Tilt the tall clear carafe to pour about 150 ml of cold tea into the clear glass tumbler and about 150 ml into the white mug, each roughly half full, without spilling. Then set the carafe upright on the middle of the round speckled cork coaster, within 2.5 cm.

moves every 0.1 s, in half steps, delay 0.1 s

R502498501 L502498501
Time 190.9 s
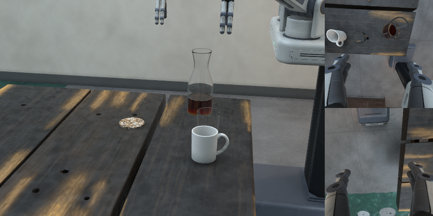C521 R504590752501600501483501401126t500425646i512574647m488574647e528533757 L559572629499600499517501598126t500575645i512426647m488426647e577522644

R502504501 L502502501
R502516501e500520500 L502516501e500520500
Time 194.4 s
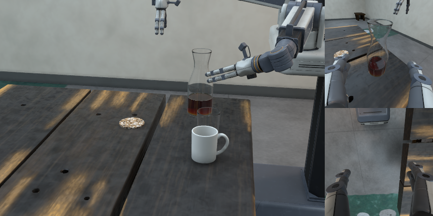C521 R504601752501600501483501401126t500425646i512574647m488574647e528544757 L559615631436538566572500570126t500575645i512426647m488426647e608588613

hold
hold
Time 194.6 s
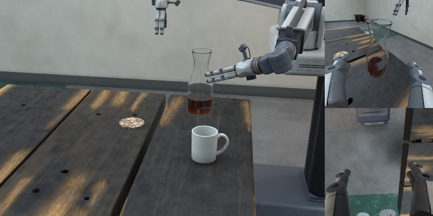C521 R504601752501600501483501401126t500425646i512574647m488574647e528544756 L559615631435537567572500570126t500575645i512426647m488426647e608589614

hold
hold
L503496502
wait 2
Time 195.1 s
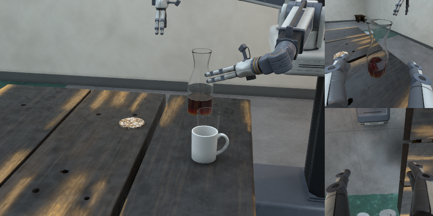C521 R504601752501600501483501401126t500425646i512574647m488574647e528544756 L559615631435537567572500570126t500575645i512426647m488426647e608589614

hold
L496508507502500501500
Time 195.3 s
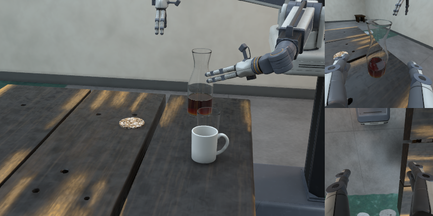C521 R504601752501600501483501401126t500425646i512574647m488574647e528544756 L559615631435537567572500570126t500575645i512426647m488426647e608589614

L490520513504500505500
L484532518508500507500
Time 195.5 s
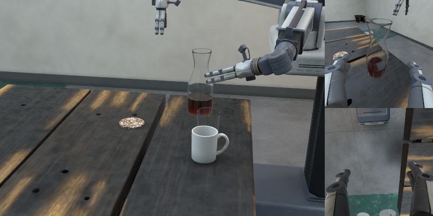C521 R504601752501600501483501401126t500425646i512574647m488574647e528544756 L558618632435535567572500570126t500575645i512426647m488426647e608592614

L478542524508500510500
L471554532510500511500
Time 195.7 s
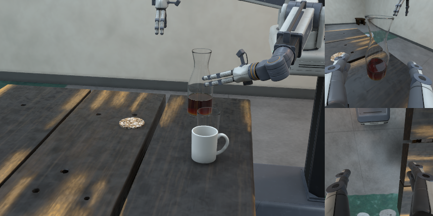C521 R504601752501600501483501401126t500425646i512574647m488574647e528544756 L556621634434532568572500570126t500575645i512426647m488426647e607594615

L464560537512498512500
L461558542512500512500
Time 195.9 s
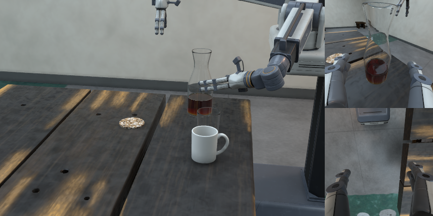C521 R504601752501600501483501401126t500425646i512574647m488574647e528544756 L553627638433526569572500570126t500575645i512426647m488426647e605601617

L460554543512500512500
L461544542508500510500
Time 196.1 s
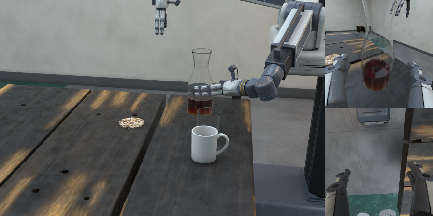C521 R504601752501600501483501401126t500425646i512574647m488574647e528544756 L548633642432520570572500570126t500575645i512426647m488426647e602610619

L466532538506500506500t500496500i500504500m500504500
L472518530502500504500t500495500i500505500m500505500
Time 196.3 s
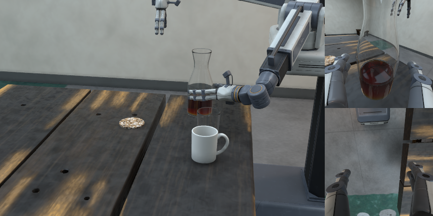C521 R504601752501600501483501401126t500425646i512574647m488574647e528544756 L543639647431515571572500570126t500574646i512427647m488427647e597619623

L481508524502500501500t500495500i500505500m500505500
L490502513t500498500i500501500m500501500
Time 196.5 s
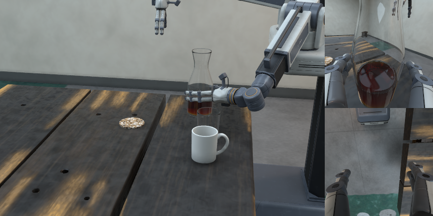C521 R504601752501600501483501401126t500425646i512574647m488574647e528544756 L541640649431514571572500570123t500571646i512431647m488431647e596620625

Lt500490503i500508502m500508502
L502496501t500498501i500502501m500502501
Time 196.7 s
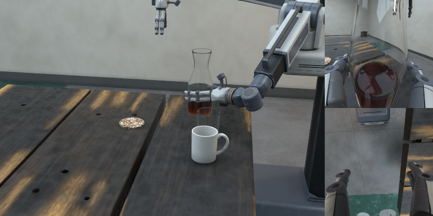C521 R504601752501600501483501401126t500425646i512574647m488574647e528544756 L540640650431514571572500569120t500569646i512432647m488432647e595620626

Lt500491502i500508502m500508502
Lt500502499i500499499m500499499
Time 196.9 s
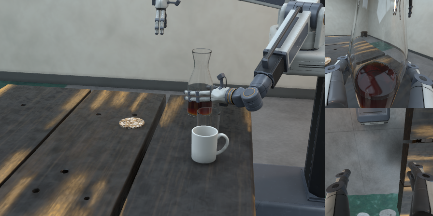C521 R504601752501600501483501401126t500425646i512574647m488574647e528544757 L540640650431514571572500570113t500565647i512435648m488435648e595620626

Lt500494501i500505501m500505501
L502498501t500501498i500500498m500500498
Lt500499498
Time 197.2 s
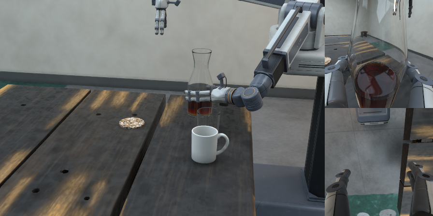C521 R504601752501600501483501401126t500425646i512574647m488574647e528544757 L540640650431514571572500570109t500563647i512437648m488437648e595620626

Lt500500498i500500498m500500498
Lt500497499i500503499m500503499
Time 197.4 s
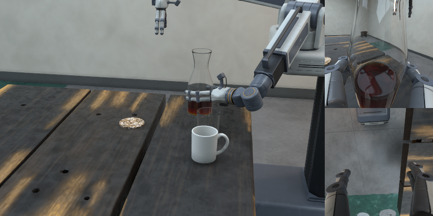C521 R504601752501600501483501401126t500425646i512574647m488574647e528544756 L540640650431514571572500570106t500562646i512439647m488439647e595620626

Lt500496500i500505500m500505500
Li500506500m500506500
Lt500497500i500506500m500506500
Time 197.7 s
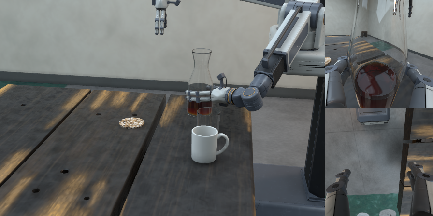C521 R504601752501600501483501401126t500425646i512574647m488574647e528544756 L540640650431514571572500570101t500559646i512441646m488441646e595620626

Li500505500m500501500
Li500500501
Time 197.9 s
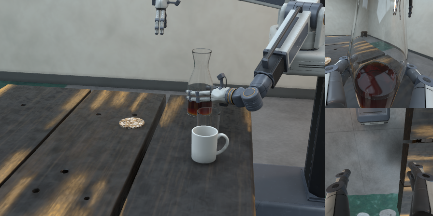C521 R504601752501600501483501401126t500425646i512574647m488574647e528544756 L540640650431514571572500570097t500558646i512444646m488443646e595620626

Lt500498500
Lt500497500
Lt500497500i500499500
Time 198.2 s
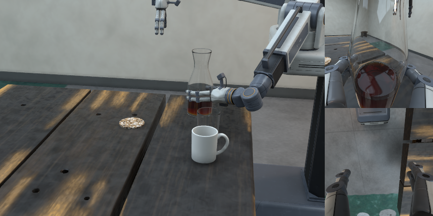C521 R504601752501600501483501401126t500425646i512574647m488574647e528544756 L540640650431514571572500570094t500554646i512443647m488442646e595620626

Lt500497500
hold
Lt500498500
hold
Lt500503500
Lt500493500i500507500m500509501
Lt500482500i500516501m500518501
Lt500474498i500521500m500523500
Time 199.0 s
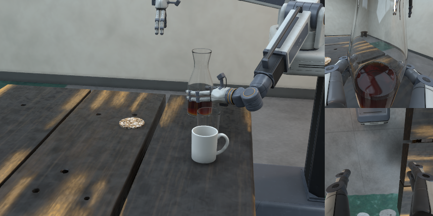C521 R504601752501600501483501401126t500425646i512574647m488574647e528544756 L540640650431514571572500570090t500551646i512445647m488444646e595620626

L502490501
L502476501t500475497i500520500m500523500
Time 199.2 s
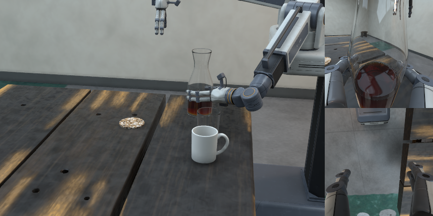C521 R504601752501600501483501401126t500425646i512574647m488574647e528544757 L540640650431514571572500569087t500550646i512446647m488445646e595620626

L504464500503500499500
L508458498508498495500
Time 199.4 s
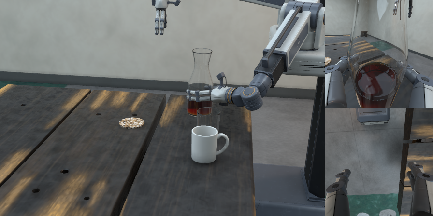C521 R504601752501600501483501401126t500425646i512574647m488574647e528544756 L540639650431515571572500569087t500550646i512447647m488445646e595619626

L512460496512496488500i500519500m500524500
L516466496518496483500
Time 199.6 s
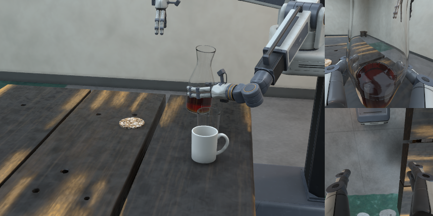C521 R504601752501600501483501401126t500425646i512574647m488574647e528544756 L540635650431514571571497570087t500550646i512447647m488445646e595616626

L519472495521494480500
L521478492522492478500
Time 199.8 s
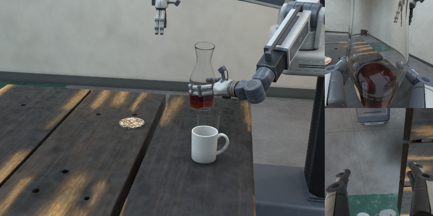C521 R504601752501600501483501401126t500425646i512574647m488574647e528544756 L542632649431514571569485571087t500550646i512447647m488444646e598613626

L525482489523492477500
L527488490525492478500
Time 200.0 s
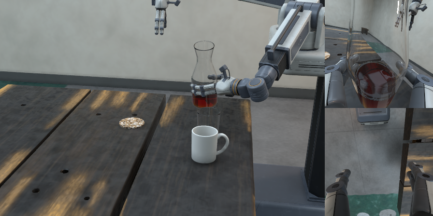C521 R504601752501600501483501401126t500425646i512574647m488574647e528544756 L544630648430513570565473571087t500549646i512447647m488444646e600612625

L527490490525490478500
L528492489524490479500
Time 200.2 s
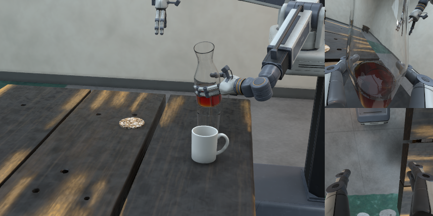C521 R504601752501600501483501401126t500425646i512574647m488574647e528544756 L546629647429513569562464570087t500549646i512447647m488444646e602612625

L528494489526492481500
L528498489527492479500
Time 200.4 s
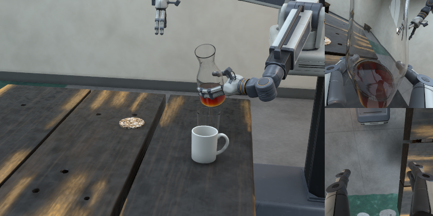C521 R504601752501600501483501401126t500425646i512574647m488574647e528544756 L549629646427512568556453568087t500549646i512446647m488444646e605612625

L528498491526490481500
L527498490523490481500
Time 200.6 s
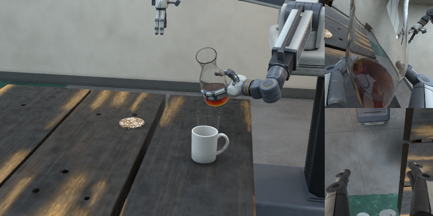C521 R504601752501600501483501401126t500425646i512574647m488574647e528544756 L552629644426511567549442565087t500549645i512446647m488444646e607612625

L523500493521492485500
L520500494520494486500
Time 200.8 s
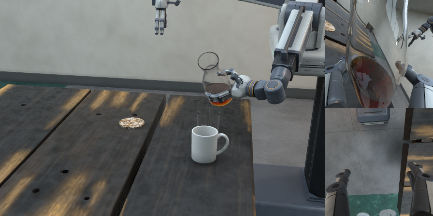C521 R504601752501600501483501401126t500425646i512574647m488574647e528544756 L554630643424510564543433561086t500549645i512446647m488444646e610613625

L516500496516496489500
L512498496510496492500
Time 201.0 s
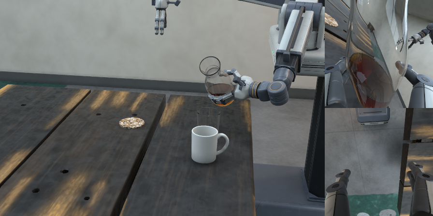C521 R504601752501600501483501401126t500425646i512574647m488574647e528544756 L556630642423509563538426556086t500549645i512446647m488444646e613614625

L508496498506498494500
hold
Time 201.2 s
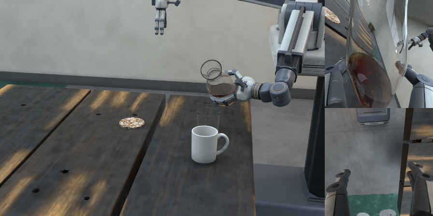C521 R504601752501600501483501401126t500425646i512574647m488574647e528544756 L558631641422509563534423554086t500548645i512446647m488444646e614615624

L503494502
hold
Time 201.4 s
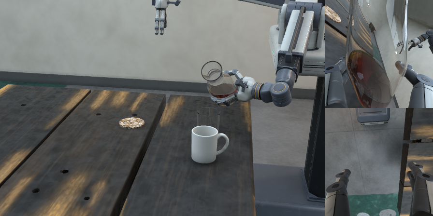C521 R504601752501600501483501401126t500425646i512574647m488574647e528544756 L558631641422509562533422553086t500548645i512446647m488444646e614615624

hold
hold
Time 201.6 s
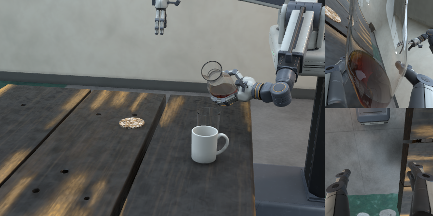C521 R504601752501600501483501401126t500425646i512574647m488574647e528544756 L558631641422509563533422553086t500548645i512446647m488444646e614615624

L504496500504500498500
L507496500507498497500
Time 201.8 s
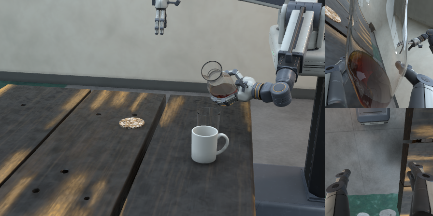C521 R504601752501600501483501401126t500425646i512574647m488574647e528544756 L558631641423509563533422552086t500548645i512446647m488444646e614615624

L511498497509498494500
L512498496512500491500
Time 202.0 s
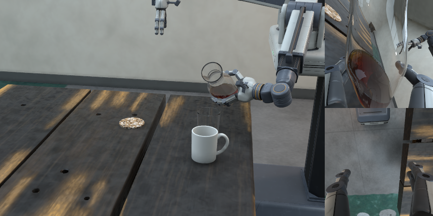C521 R504601752501600501483501401126t500425646i512574647m488574647e528544756 L558631641422508562532420551086t500548645i512446646m488444646e615615624

L513500494514502488500
L515502495514502485500
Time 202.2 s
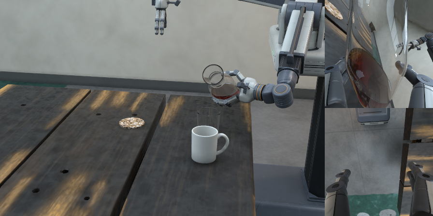C521 R504601752501600501483501401126t500425646i512574647m488574647e528544756 L560632640422508563530417547086t500548645i512446646m488443646e615616624

L515504495514502485500
L515504495515504486500
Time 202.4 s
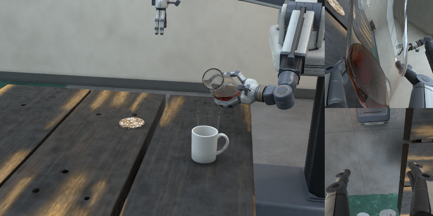C521 R504601752501600501483501401126t500425646i512574647m488574647e528544756 L561633640423509564526413543086t500548645i512446646m488443646e616616622

L512504496515502486500
L509502496513500489500
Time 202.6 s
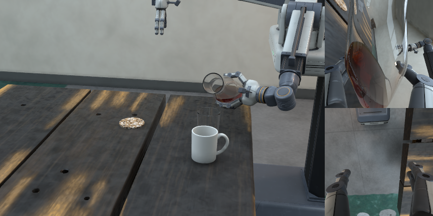C521 R504601752501600501483501401126t500425646i512574647m488574647e528544757 L562634639425509565522410537086t500548645i512446646m488443646e616617621

L506498501512500491500t500478498i500522500
L505494503511500493500
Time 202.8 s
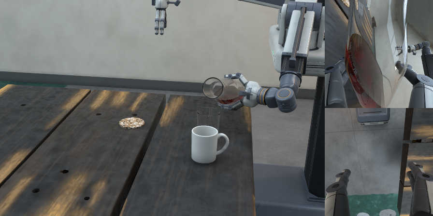C521 R504601752501600501483501401126t500425646i512574647m488574647e528544756 L563635638425508566518407532086t500548645i512445646m488443646e617618620

L502492504512500491500
L503490502515500490500
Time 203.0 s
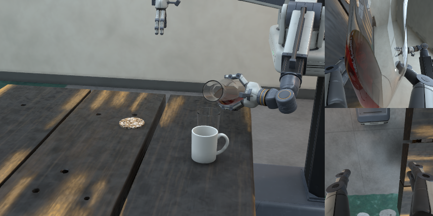C521 R504601752501600501483501401126t500425646i512574647m488574647e528544756 L564635639425508566515405528086t500548645i512446646m488443646e617619620

L502486501517500491500
L502480501514500492500t500476497m500526499
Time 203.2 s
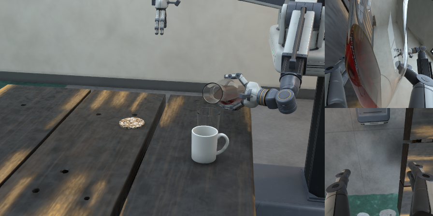C521 R504601752501600501483501401126t500425646i512574647m488574647e528544756 L564634639426506567511403521086t500548645i512445646m488443646e617619619

L502478501511500493500
L502478501510500495500
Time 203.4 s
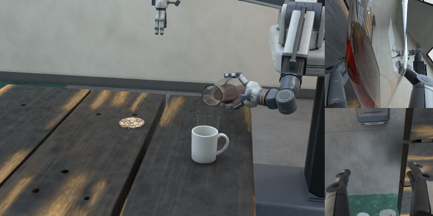C521 R504601752501600501483501401126t500425646i512574647m488574647e528544756 L564632638426505567508402516086t500548645i512445646m488443646e617618619

L502482501510500495500
L502484501508500495500
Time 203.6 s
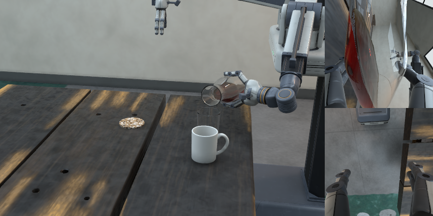C521 R504601752501600501483501401126t500425646i512574647m488574647e528544756 L564631638426504567507401513086t500547645i512445646m488443646e617618619

L502484501505500496500
L502486501504500498500
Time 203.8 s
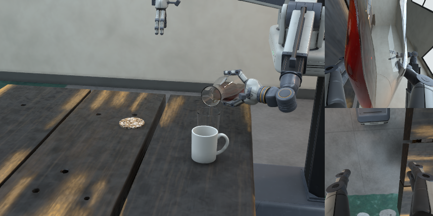C521 R504601752501600501483501401126t500425646i512574647m488574647e528544756 L564630638426503567505401510086t500547645i512445646m488443646e617617619

L502488501503500499500
L502490501503500499500
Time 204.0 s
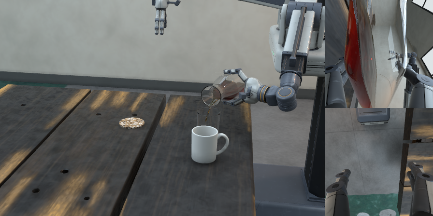C521 R504601752501600501483501401126t500425646i512574647m488574647e528544756 L563629638426502567504400508086t500547645i512445646m488443646e616617619

L502490501
L502490501501500498500
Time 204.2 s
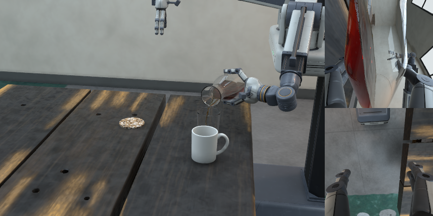C521 R504601752501600501483501401126t500425646i512574647m488574647e528544756 L563629638426502567504400507086t500547645i512445646m488443646e616617619

L502490501501500498500
L502490501503500499500
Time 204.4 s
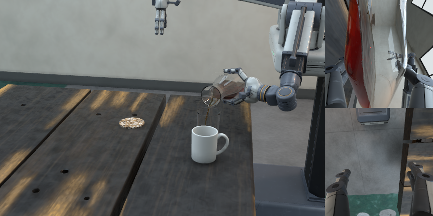C521 R504601752501600501483501401126t500425646i512574647m488574647e528544756 L563628638426502567503400506086t500547645i512445646m488443646e616616619

L501490503503500499500
L501490503502500497500
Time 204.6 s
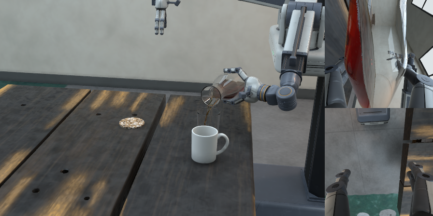C521 R504601752501600501483501401126t500425646i512574647m488574647e528544756 L563628638426501567503400505086t500547645i512445646m488443646e616616619

L502490501
L502490501503500499500
